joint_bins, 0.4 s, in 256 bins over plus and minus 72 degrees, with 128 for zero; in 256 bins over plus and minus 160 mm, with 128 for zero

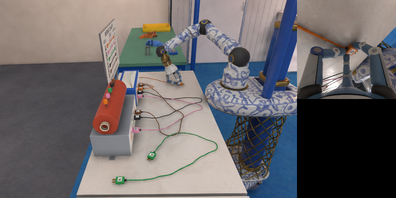R joints 71 68 67 101 -55 87 -151, 373 -186 861, -44 12 -89, -87 18 46, 22, tips 0 -11 133, 25 14 148, -15 9 146. Torso joints 540. Base. Camera 540 1116 1500, 3 -86 -50, -100 -1 -4

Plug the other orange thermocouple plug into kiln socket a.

128 128 128 128 128 128 128 4 128 128 128 119 125 123 136 123 121 128 128 128 128
